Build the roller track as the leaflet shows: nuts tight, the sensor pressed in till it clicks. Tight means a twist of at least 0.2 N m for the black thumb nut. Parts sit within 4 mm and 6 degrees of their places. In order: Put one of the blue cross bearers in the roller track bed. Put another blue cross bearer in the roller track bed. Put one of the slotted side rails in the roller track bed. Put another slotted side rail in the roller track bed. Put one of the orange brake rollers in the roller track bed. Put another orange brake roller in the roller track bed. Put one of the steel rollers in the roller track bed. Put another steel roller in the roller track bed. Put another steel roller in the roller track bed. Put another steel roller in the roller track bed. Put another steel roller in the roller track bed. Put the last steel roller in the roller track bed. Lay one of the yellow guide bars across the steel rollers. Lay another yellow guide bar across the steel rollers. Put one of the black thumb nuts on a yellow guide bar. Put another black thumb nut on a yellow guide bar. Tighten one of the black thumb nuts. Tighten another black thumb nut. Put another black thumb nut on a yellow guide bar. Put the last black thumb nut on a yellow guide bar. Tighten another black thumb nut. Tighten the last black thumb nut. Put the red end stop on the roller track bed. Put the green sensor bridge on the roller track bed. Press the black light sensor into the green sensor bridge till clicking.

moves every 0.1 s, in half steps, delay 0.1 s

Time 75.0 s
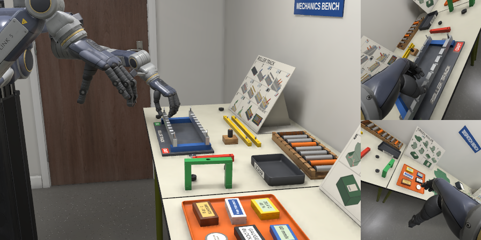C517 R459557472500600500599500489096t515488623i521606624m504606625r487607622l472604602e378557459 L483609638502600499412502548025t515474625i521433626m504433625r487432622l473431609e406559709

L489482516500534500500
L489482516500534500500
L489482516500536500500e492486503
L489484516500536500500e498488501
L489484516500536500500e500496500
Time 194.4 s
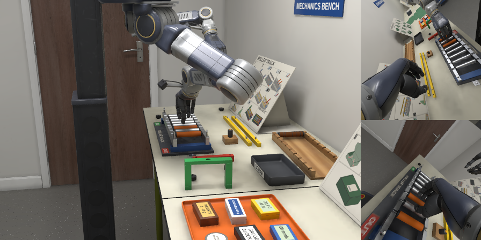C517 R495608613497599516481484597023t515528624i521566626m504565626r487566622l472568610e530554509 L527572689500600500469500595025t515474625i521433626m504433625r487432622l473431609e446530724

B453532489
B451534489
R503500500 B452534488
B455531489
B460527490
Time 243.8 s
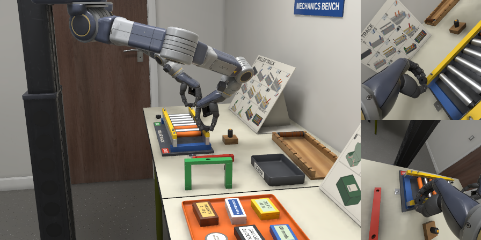C517 R521611593499600500410499544016t515529625i524562626m506560625r490543556l478542551e499534532 L509611679500600500401500511016t515471624i524438625m507440625r490457556l478458551e431538739

R498500497500516500500 L498500497500516500500
R499500498499536498500 L496500495500532500500
R498500497499564498500e471500447 L494500495498548501500
R498500497500584500500 L494502495498558501500
R498500497503568500500 L495500496500544500500t503483495m499509496e571384478
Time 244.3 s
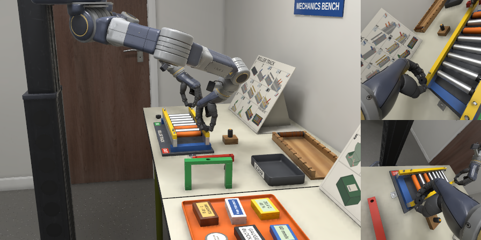C517 R522611593500600499439500579016t514529625i524561625m506560625r490543556l478542551e492534521 L509611679500600500410500544016t514471623i524438625m506439625r490457556l478458551e438520739

R498500497503544500500 L494500495500526500500e561410472
R498500497500532500500 L491502494498520501500e563424461
R496498498500528500500 L496500501501516502500e541452472
R496500498500528500500 L498500501503516500500
R496500498500530500500 L496500498500518500500e465554526
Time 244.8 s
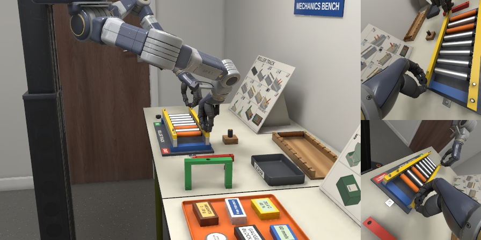C517 R522611593499600500468499595016t514530624i524561625m506560626r490543556l478542551e486534514 L509611679500600501421500561016t516471624i524438625m506440625r490457556l478458551e447507734

R496500498500532500500 L493500498500520500500
R496500498500552500500e482476476 L494500499500526500500
R496500498499578498500 L495498496500532500500
R496500498500574500500t505521493 L493496498500524500500
R496498498501554502500 L494494499498510501500
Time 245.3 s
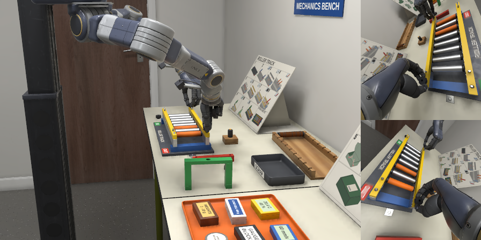C517 R522611593500600500521500598016t514529624i524561625m506560625r490543556l478542551e482525508 L509611679501600500436500577016t516471624i524438625m506440625r490457556l478458551e438522739

R494496499500530500500 L496494498
R494494499
R494494499500502500500
R494494499
hold
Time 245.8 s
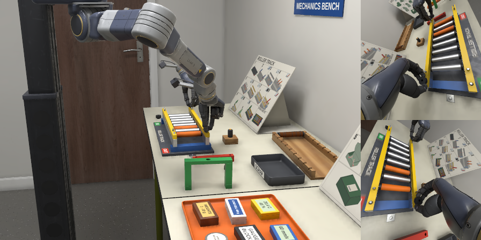C517 R522611593499600500535500594017t515529625i524562625m507560626r490543556l478542551e483519509 L509611679500600500437500578017t516471624i523438625m506440625r490457556l478458551e437523739

hold
Rt503514496i498491497m500493497 Lt501489497i498508498m500505498
Rt501503499i500498499m500498499 Lt500497500i500502500m500501500
Rt500499500i500501500m500501500 Lt500501500i500499500m500499500
Rt500498500i500502500m500502500 Lt500502500i500498500m500498500
Rt500497500i500503500m500503500 Lt500503499i500497499m500497499
Rt500495500i500505500m500506500r500499501l500500501 Lt500505500i500495500m500493500r500500501l500500501
Rt500488500i500513500m500516499r500498504l501498503 Lt500511500i500488500m500484499r500502503l500501504
Rt500490500m500516499l501497504 Lt500509500i500489500r500503504l500501503
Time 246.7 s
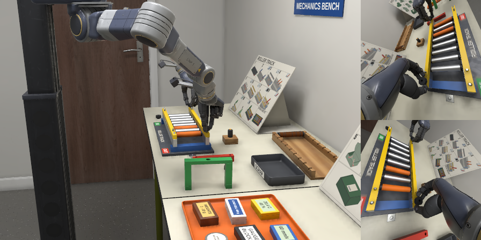C517 R521610592499600500534500594027t515524625i525567626m507566626r490543556l478542552e483519509 L508610679500600500437500578028t515476624i524433625m506433625r490457557l478458551e437523739

Ri499508500m500509499r500498506l501498506 Lt500506500i500492500m501492500r500503504l501502505
Rt500498500i499508500r500500504 Li500494500r500501506l500500503
Ri500508500r500500503l500500503 Li500498500l500500503
Ri500507500m500499500r500500502l500500502 Ll500500502
R498498501i500501500r500500502 L497496500i500501500r500500502
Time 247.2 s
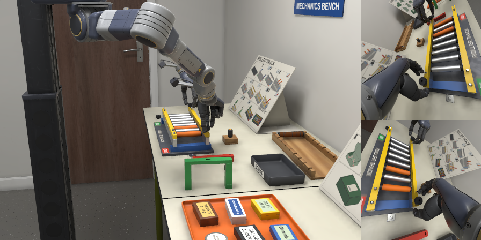C517 R521610592499600500534500594048t515516625i524579625m507578625r490541563l479539558e483519509 L509610679500600500437500578046t515484624i524422625m507422625r490460564l478460557e437523739

R497494500i500498500 L497494500l501500501
R498490501r500500502e504492505 L499492498l501500501
R501490504e508490507 L502492493
R501496512 L504496489l500501501
R504504512 L507504490
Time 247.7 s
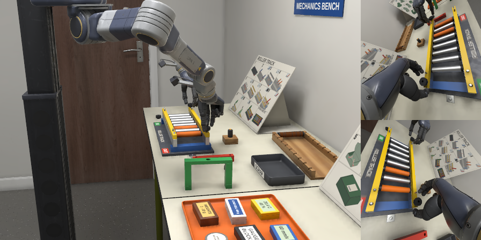C517 R522608594499600500534500594047t515516625i524578625m507578625r491541566l479539559e484517510 L509608678500600500437500578046t515484624i524423625m507422625r490460566l479460559e438521739

R501512512 L506512488
R502508509 L506506491
R498504511 L507502492
R486500521500498500500 L520500497
R480498530500494500500t502504499 L532500496t500496500
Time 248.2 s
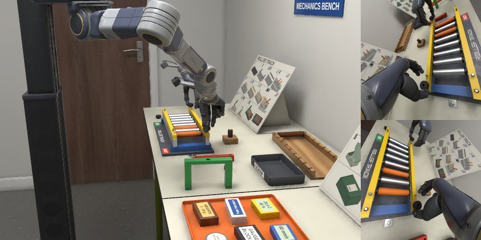C517 R522610597499600500534500594050t513512625i524578625m507578625r491541566l479539559e487517513 L511611676500600500437500578050t516488624i524423625m507422625r490460566l478461559e442524738

R492498536502494499500t503507499 L532500483t499493500
R509500536502494499500t503509499e521508524 L523500471t499490500
R525500524502494499500t500509499 L503498460t502488500
R534498505500494500500t498508500 L483498463t505489500e523474491
R530496483499494498500t496503500 L465498473500500500500t507493500e506474498
